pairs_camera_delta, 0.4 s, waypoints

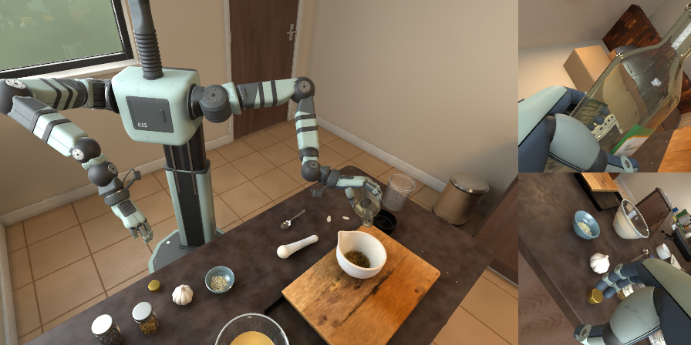R -339 176 835, -2 78 62, 74 43 -52, 45, tips 13 10 104, 20 67 105, 6 68 105, -8 34 55. L 340 95 893, 58 82 6, -74 49 46, 55, tips 13 -4 105, 17 -73 105, 3 -71 106, -11 -73 103. Camera 794, 3 -78 -62

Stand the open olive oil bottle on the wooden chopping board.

R: position x=-1 y=+0 z=+0 grip=+1 thumb thumb_x=+0 thumb_y=+0 thumb_z=+0 index index_x=+0 index_y=+0 index_z=+0 middle middle_x=+0 middle_y=+0 middle_z=+0 ring ring_x=+0 ring_y=+0 ring_z=-1 | L: position x=-43 y=-28 z=-158 rotation rx=-17.4 ry=+3.5 rz=+9.0 grip=-15 thumb thumb_x=+0 thumb_y=-29 thumb_z=-2 index index_x=-1 index_y=+24 index_z=-2 middle middle_x=+1 middle_y=+12 middle_z=-2 ring ring_x=+0 ring_y=+6 ring_z=-1
